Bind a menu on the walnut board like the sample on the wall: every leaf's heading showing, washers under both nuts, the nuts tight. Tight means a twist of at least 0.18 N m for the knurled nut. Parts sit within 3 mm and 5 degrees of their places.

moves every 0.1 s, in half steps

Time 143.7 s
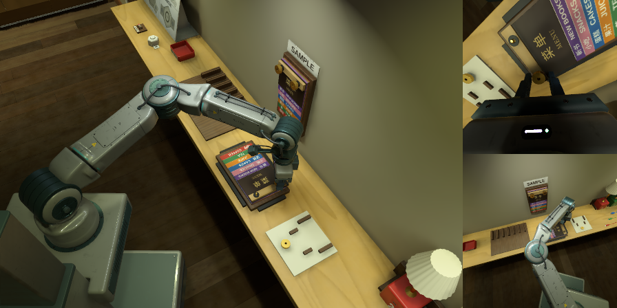C553 R533739404499600499491500600035e451673433

R498500498500384500500e498488498
R500498500500382500500
R500500500500382502500
R500498500500380502500e500482492
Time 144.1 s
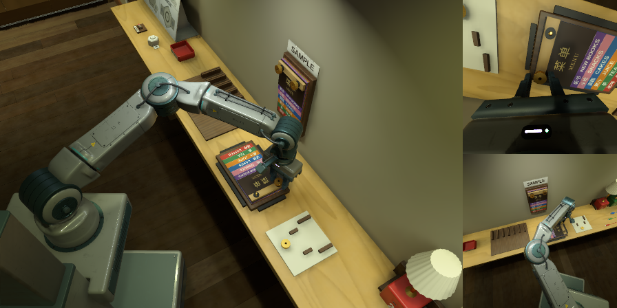C553 R533738404499600499421500562035e450669431

R500500500500382500500
R500500500500382500500
R500498500500382502500e500482492
R500498500500380502500
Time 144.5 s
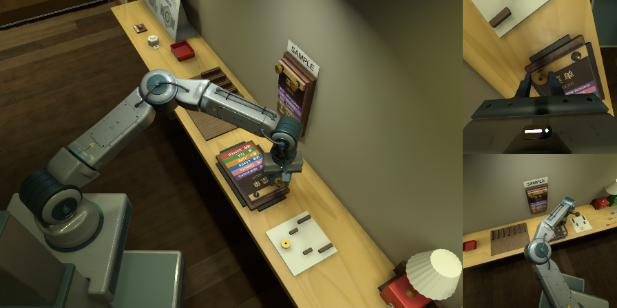C553 R533738403499600499401499485035e451665430

R500500500500380502500
R500500500502382500500e500476488
R500498498502382500500
R500500500500382500500
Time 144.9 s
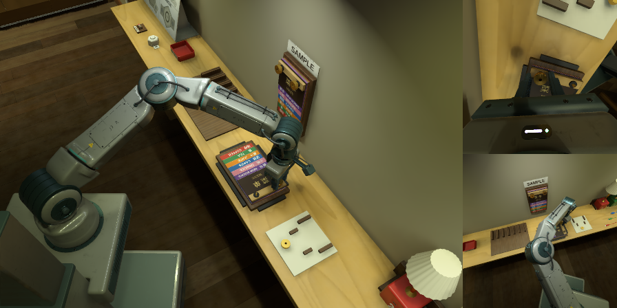C553 R533739404499600499444499417035e451661427

R500498500500382500500e500478486
R500500500500382500500
R500500500500382502500
R500498498500382502500e502476482
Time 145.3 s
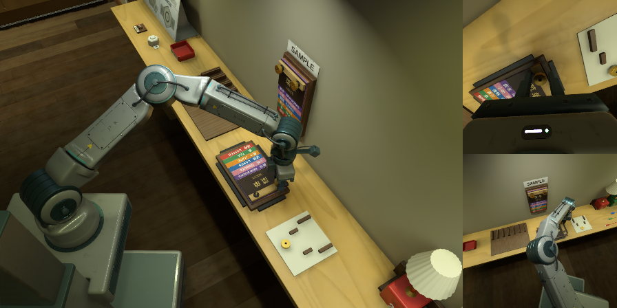C553 R533738404499600499523500403035e451656424

R500498498500382500500
R498500500500382500500
R500500500500382500500e502476478
R500500500500380500500
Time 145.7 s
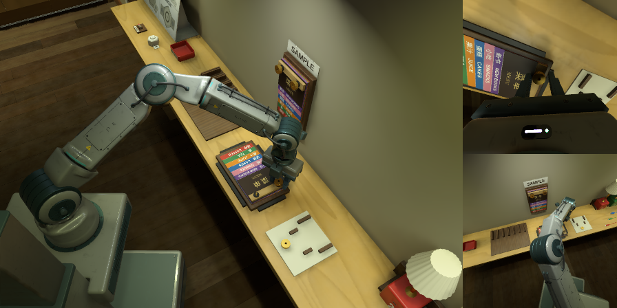C553 R533738403499600499587500451035e452651420

R500500500500380500500
R500498498500382500500e505478474
R500498498500382502500
R500500502500382502500
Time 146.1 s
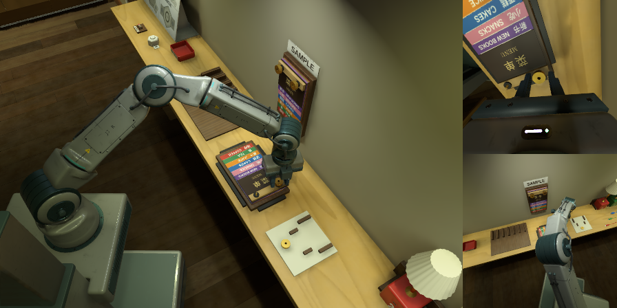C553 R533738404499600499595501531035e453646414

R500500500500382500500e505480472
R500498500500406500500
R498498500500450500500
hold
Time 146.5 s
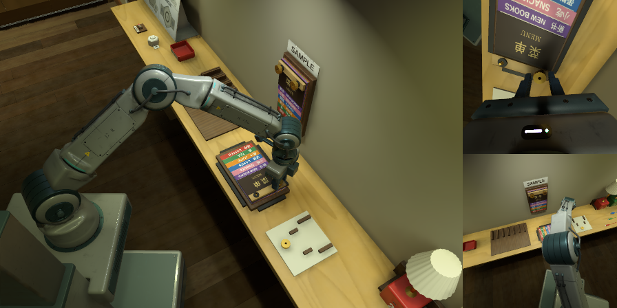C553 R533738404499600499559501581035e453643410

hold
R500500500500500500465
hold
hold
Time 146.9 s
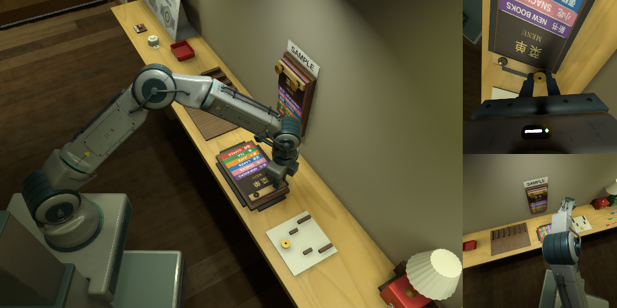C553 R533738404499600499558501581025e453643410

hold
R500500500500526500500
R500500500500570500500
R500500500500604500500e495520530
R500500500500616498500
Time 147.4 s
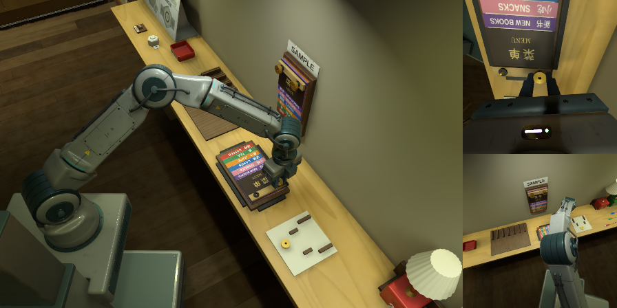C553 R533738404499600500586501552025e453645413

R500500502498618498500
R502500502498618498500e495526530
R502500502500618500500
R504500502500618498500
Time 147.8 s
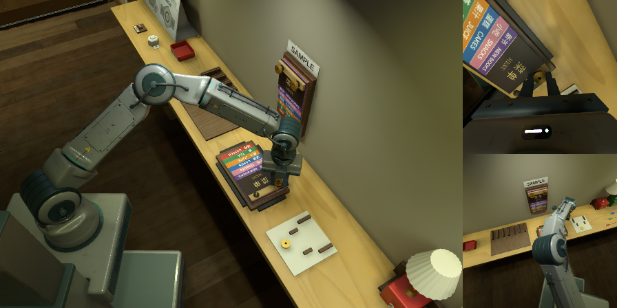C553 R532738403499600499596501473025e452649418

R504500502500618498500e497528526
R504502502500618498500
R504502502500620498500
R504502502500620498500e498528522
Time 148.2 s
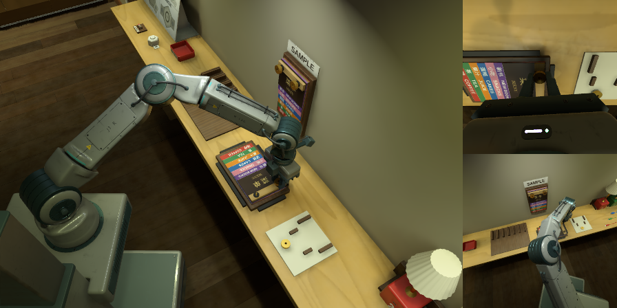C553 R532738404499600499546500411024e451654423

R504502500498618498500
R504502500498618498500
R504502500498618498500e500528518
R504502500498618498500
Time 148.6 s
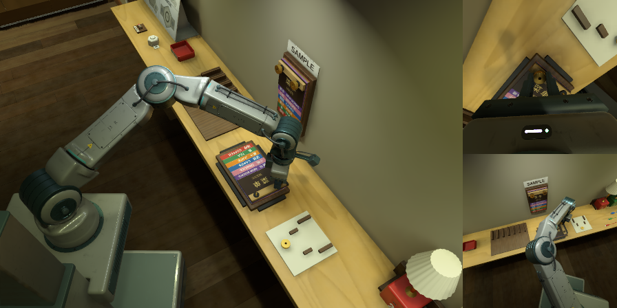C553 R532738404499600499466499406024e451659427

R504502500498618498500
R504502500498620498500e500526514
R504502500498620498500
R504502500498618498500e500528514
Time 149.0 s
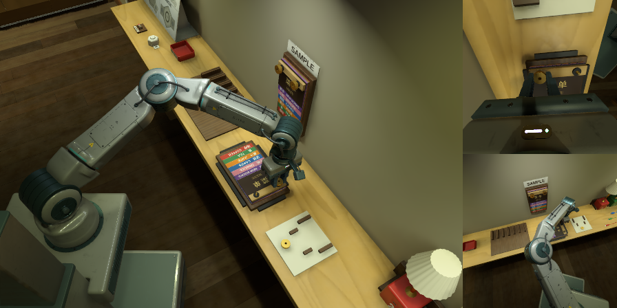C553 R533738404499600499408498461024e451664429

R502502500500618498500
R502502500500618498500e502526510
R502502500498620498500
R502502500498618498500
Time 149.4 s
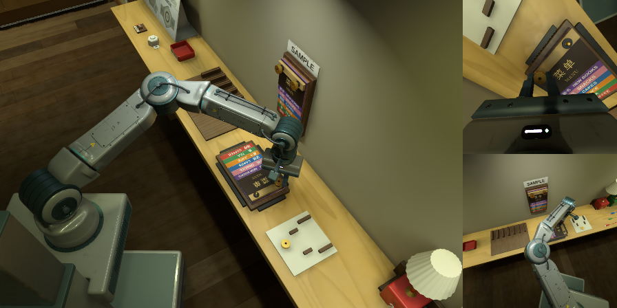C553 R533738404499600499409499541024e451668431

R502502500498618498500e500520508
R500502500500618498500
R500502500500620498500e498524510
R500502500498620498500
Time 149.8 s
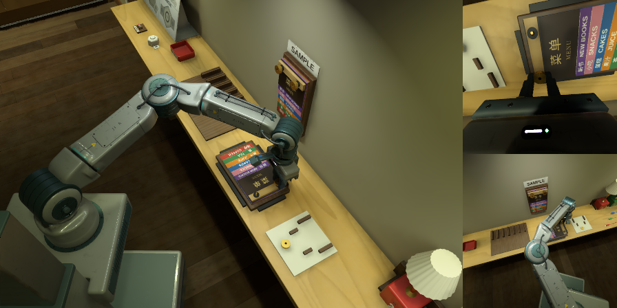C553 R533738404499600500468500595024e451672432

R500502500498594500500
R500502500500550500500
hold
R500502502500502500500
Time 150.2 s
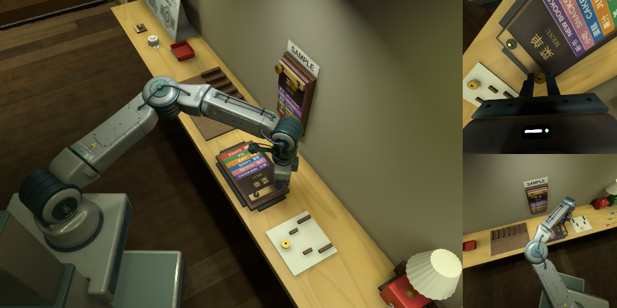C553 R533738403499600499511501599024e451673433

hold
hold
R500502502500500500511
hold
hold
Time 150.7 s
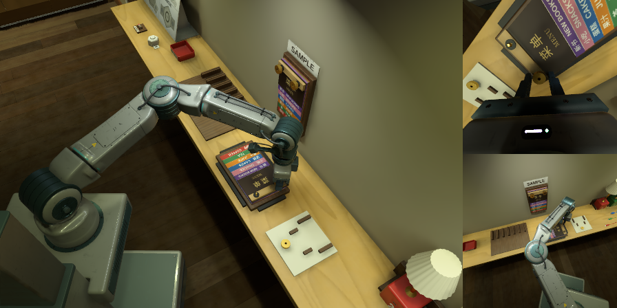C553 R533739404499600499511501599035e451673433

hold
R500498498500492500500
R500498500500454500500e500500500
R500498500500412500500
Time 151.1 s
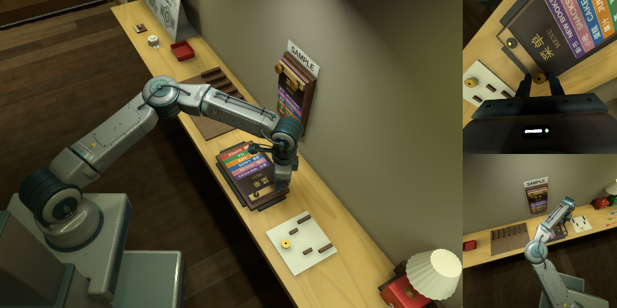C553 R533738404499600499500501600035e451673433

R500500500500386500500e500486496
R500500498500382500500
R500500498500382502500e500486494
R500498500500382500500
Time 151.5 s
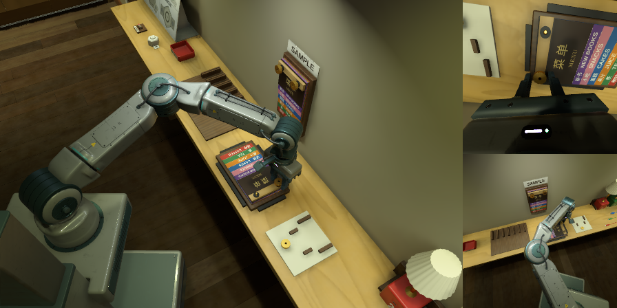C553 R533738404499600499428500570035e450670432

R500500500500380502500e500486494
R500500500500380500500
R500500500500382502500
R498500500502382502500e500478490
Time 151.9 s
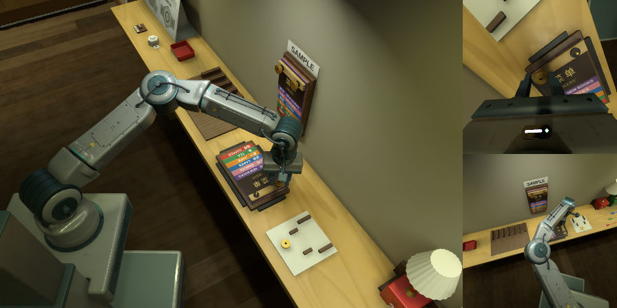C553 R533739404499600499400499494035e451666430

R500498500502382500500
R500500500500382500500e500482492
R500498498500382500500
R498500498500380502500
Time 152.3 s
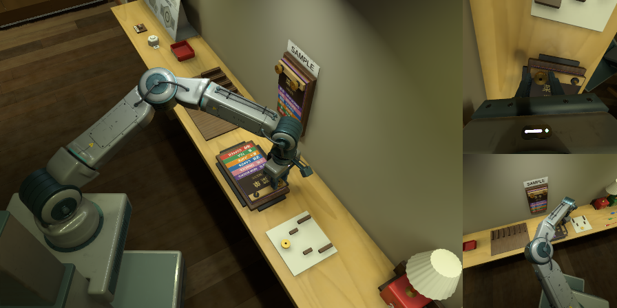C553 R533739404499600499436499423035e451662428

R500500498500382500500e502478486
R500500500500382500500
R500500502500382500500
R500498500500380500500e502474482
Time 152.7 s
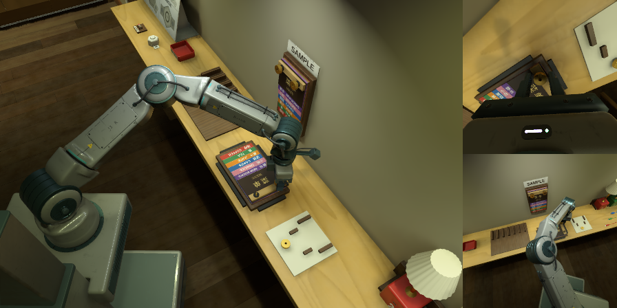C553 R533739404499600499513499401035e451657425

R500498498500382500500
R500500500500382502500e502480482
R500500500500382502500
R500500498500382500500
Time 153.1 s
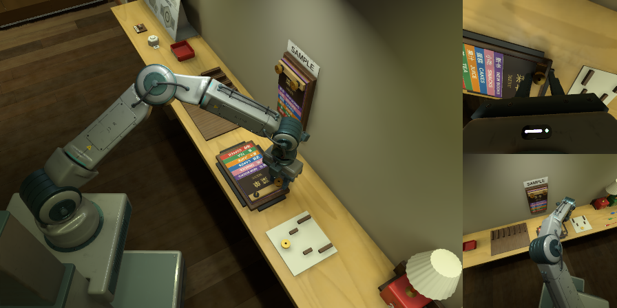C553 R533739404499600499582501442035e452652421

R500500500500382500500e502476478
R500498498500382500500
R500500500500382500500
R500500500500382500500e503480474
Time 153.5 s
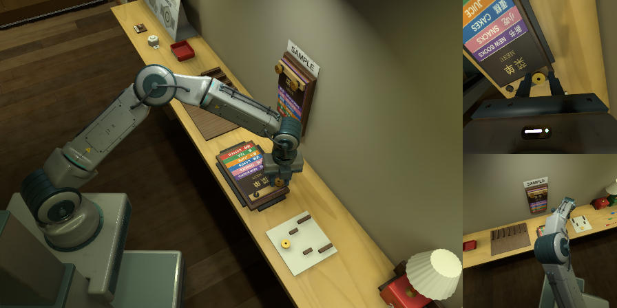C553 R533739404499600499598501520035e453647415

R498500500500382500500
R500500500500388502500
R500498498500426500500
R500500498500470500500
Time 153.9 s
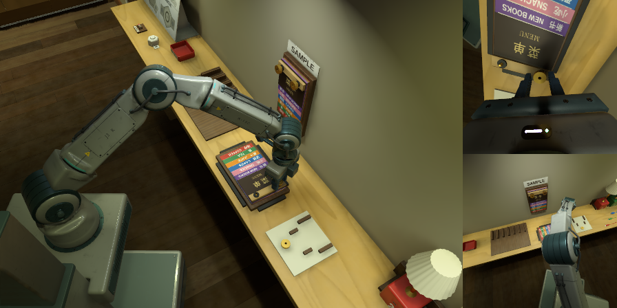C553 R533739403499600499560501580035e453644410

hold
R500500500500500500465
R500500500
hold
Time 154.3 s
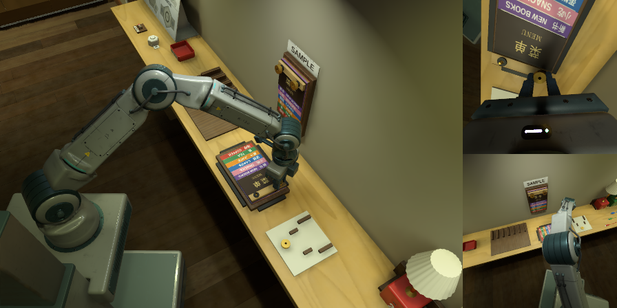C553 R533739404499600499558501581025e453643410

hold
R500500500500508500500e500504508
R500500500500546500500e498510518
R500500500500588500500
